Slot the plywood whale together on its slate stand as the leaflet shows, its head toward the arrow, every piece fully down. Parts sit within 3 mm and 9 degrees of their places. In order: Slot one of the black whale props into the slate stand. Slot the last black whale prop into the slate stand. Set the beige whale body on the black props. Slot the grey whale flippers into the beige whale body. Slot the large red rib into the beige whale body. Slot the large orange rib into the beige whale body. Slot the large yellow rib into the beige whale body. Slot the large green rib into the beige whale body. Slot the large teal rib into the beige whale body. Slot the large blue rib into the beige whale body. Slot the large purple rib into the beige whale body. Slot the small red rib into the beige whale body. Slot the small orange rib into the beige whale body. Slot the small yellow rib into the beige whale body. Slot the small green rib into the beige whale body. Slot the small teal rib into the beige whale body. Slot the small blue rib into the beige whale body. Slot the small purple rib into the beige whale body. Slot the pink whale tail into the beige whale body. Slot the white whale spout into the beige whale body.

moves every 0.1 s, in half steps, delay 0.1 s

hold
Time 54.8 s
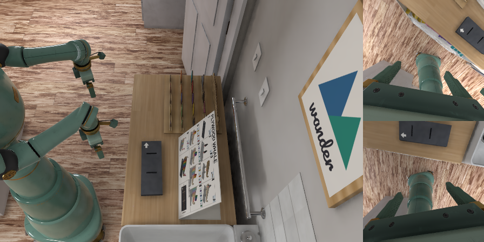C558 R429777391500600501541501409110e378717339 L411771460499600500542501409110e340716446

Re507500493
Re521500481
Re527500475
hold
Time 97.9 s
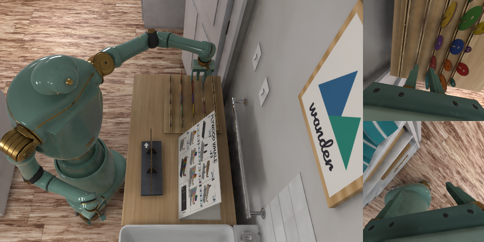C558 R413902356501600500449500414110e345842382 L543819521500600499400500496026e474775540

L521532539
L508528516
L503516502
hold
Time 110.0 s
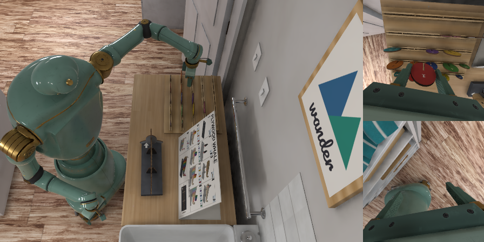C558 R413902356501600500449500414110e345842382 L524811504501600501482501402057e466765547

L435484381499554502500e541508466
L435484381499554502500e550506454
L437482382499554502500e555506446
L437484382499554502500
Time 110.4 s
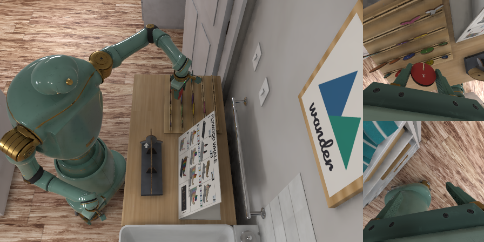C558 R413902356501600500449500414110e345842382 L511807479502600501445502416057e475767540

L437482382499556502500
L437482384499554502500
L436482383499554502500
L435484381500554500500
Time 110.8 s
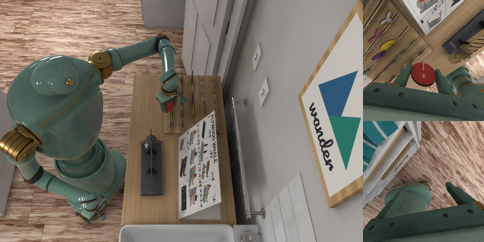C558 R413902356501600500449500414110e345842382 L496803452502600500415502448057e490767518

L438484383500554500500e545498378
L439486388497552500500e533502377
L450502408497542500500e520512399
L465518436497530500500e509522428
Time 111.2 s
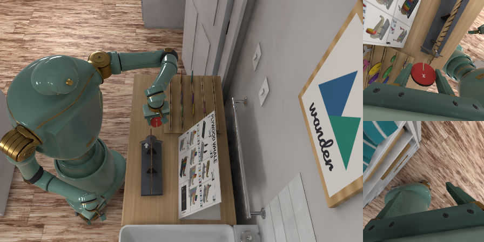C558 R413902356501600500449500414110e345842382 L485801431502600500402502479057e497767499

L481524467499516502500e502526462
L491520489
L497510498
hold
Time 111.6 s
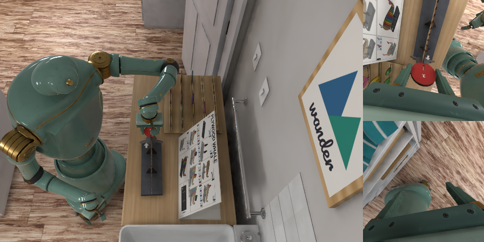C558 R413902356501600500449500414110e345842382 L480805422501600500400501493057e498771489

L500500500
hold
hold
hold
L499512502498500499500
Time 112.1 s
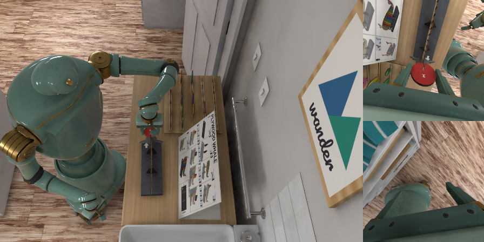C558 R413902356501600500449500414110e345842382 L480805422501600500400501493057e498771489

L499526502
L500534503
L502536501501500498500
L500542500
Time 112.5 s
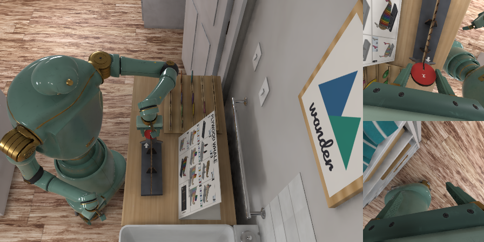C558 R413902356501600500449500414110e345842382 L480811422502600499400502493057e497775490

L497548500500500500500e490546503
L497552500e489552505
L499552502e487550505
L500552500
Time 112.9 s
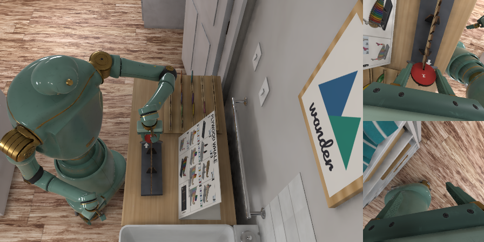C558 R413902356501600500449500414110e345842382 L480821422502600500400502493057e496784490

L500548500
L498536499
L498522499
L499510502
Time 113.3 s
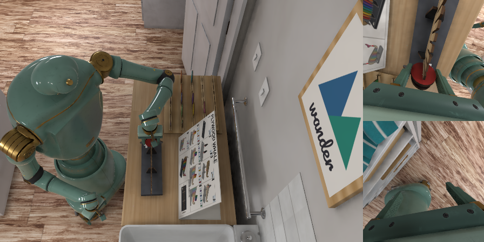C558 R413902356501600500449500414110e345842382 L480831422502600500400502492057e493793491

hold
hold
hold
L498500499500500500515
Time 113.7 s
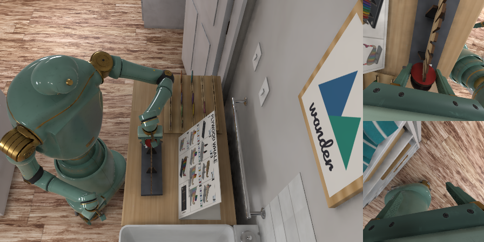C558 R413902356501600500449500414110e345842382 L480831422502600500400502492057e492793492

L498500499500500500510
hold
hold
L500484500
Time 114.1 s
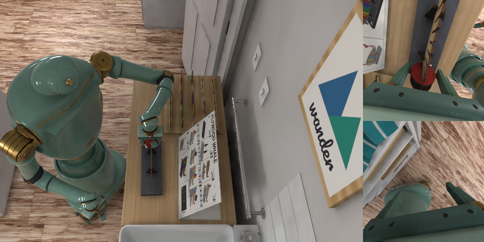C558 R413902356501600500449500414110e345842382 L480831422502600500400502492067e492793491

L500462500
L504436505500498500500
L505416513500494500500e518432506
L512424542500484500504e509436539
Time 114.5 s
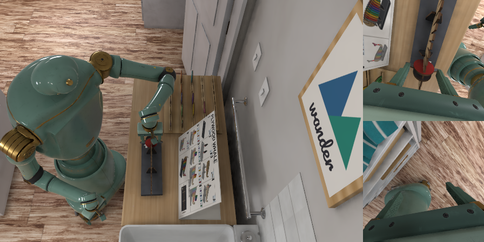C558 R413902356501600500449500414110e345842382 L481819423502600499400502491067e496783492

L524454583502468501500e493456586
L534482615500456503500e475474622
L537498627500452503500e457484636
L536506626502452501500
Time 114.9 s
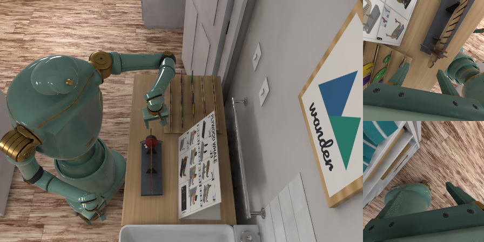C558 R413902356501600500449500414110e345842382 L486813441502600499405501468071e494777507

L537506627502450501500
L538506630500450500503
L537506627500450500500
L538506630503450500494
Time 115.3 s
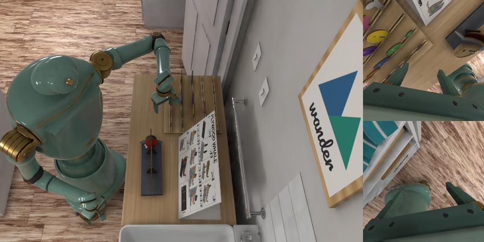C558 R413902356501600500449500414110e345842382 L494815467501600499422500437074e480772534

L537506627503450500500
L539506625500450500500
L539504625500452500500
L539504628501452498500
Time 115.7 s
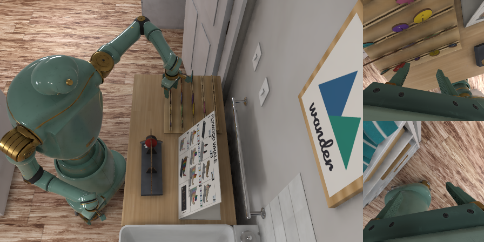C558 R413902356501600500449500414110e345842382 L503816494501600499450500413068e461762551

L539506625501452498500e444474524
L537506627501452498500e457484516
L537506624500452500500e467488511
L531512608500458500500e484494506
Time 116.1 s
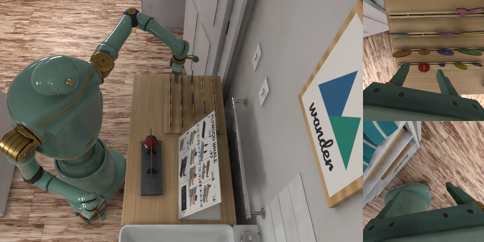C558 R413902356501600500449500414110e345842382 L511817521501600499483500401068e449756557

L524526581503468500500
L514532549503480500500
L506528519
L502516504
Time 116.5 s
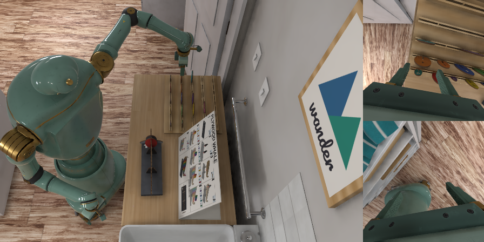C558 R413902356501600500449500414110e345842382 L516823536501600500504500400068e447755557

L500506497
hold
hold
hold
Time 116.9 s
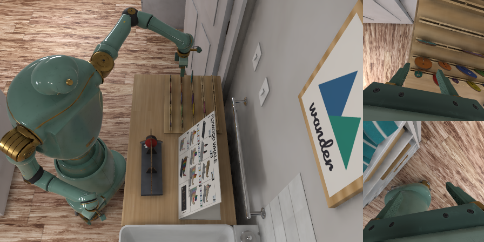C558 R413902356501600500449500414110e345842382 L516824536501600500504500400068e447756557

hold
hold
hold
L501500498
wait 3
L497522500
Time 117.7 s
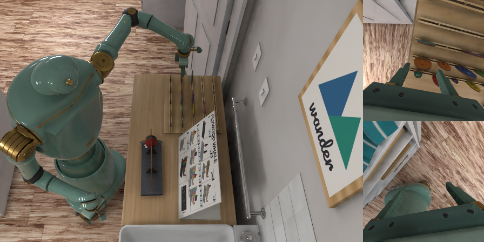C558 R413902356501600500449500414110e345842382 L516824535501600500503500400068e448756557

L499546502
L499562502
L499562502
L498546499
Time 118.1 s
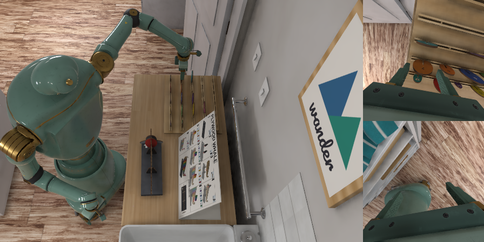C558 R413902356501600500449500414110e345842382 L516832536501600500503500400068e449757557

L498526499
hold
L499502502500500500492
hold
